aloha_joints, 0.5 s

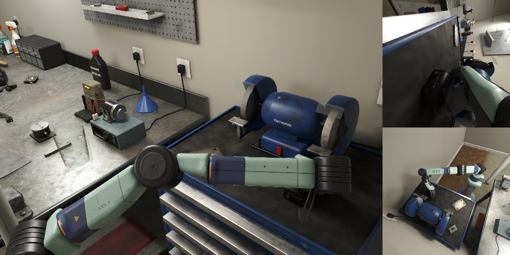R joints 122 -63 131 35 94 105 -154, 408 611 35, -1 65 -76, -100 -1 0, 75, tips 15 2 125, 21 92 126, 4 91 126, -12 91 122, -27 92 108. Camera 738 -102 679, -63 59 -51, 72 69 -8
[2.135, -1.107, 2.288, 0.607, 1.639, 1.835, -2.691, 0.78, 0.015, 0.002, 0.125, 0.021, 0.092, 0.126, 0.004, 0.091, 0.126, -0.012, 0.091, 0.122, -0.027, 0.092, 0.108]

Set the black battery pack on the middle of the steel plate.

[2.133, -1.111, 2.288, 0.608, 1.640, 1.831, -2.694, 0.58, 0.016, 0.024, 0.123, 0.021, 0.083, 0.125, 0.004, 0.085, 0.125, -0.012, 0.085, 0.122, -0.027, 0.086, 0.109]
